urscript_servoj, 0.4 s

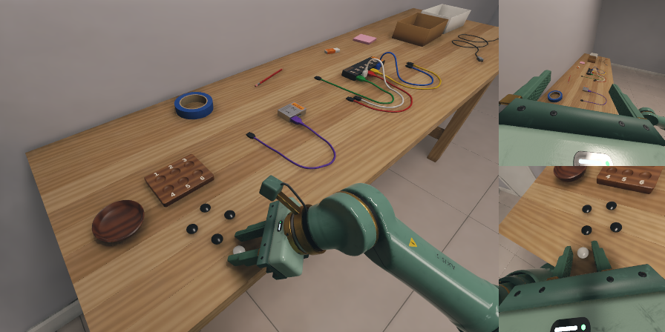R joints 49 25 -54 119 -145 80 -37, 433 44 19, 10 73 -67, 99 -14 0, 36. L joints 51 54 20 134 -126 86 -14, 481 291 412, 85 -52 -7, -53 -85 -9, 110. Torso joints 212. Camera 205 7 447, 71 6 -70, 9 -100 0
servoj([0.8548, 0.4311, -0.9356, 2.0726, -2.5237, 1.4016, -0.6492]) # right
rq_move(172) # right
servoj([0.8885, 0.9375, 0.3521, 2.3460, -2.1918, 1.5042, -0.2413]) # left
rq_move(0) # left
set_torso([0.212])

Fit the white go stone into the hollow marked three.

servoj([0.8508, 0.4308, -0.9365, 2.0713, -2.5292, 1.3982, -0.6460]) # right
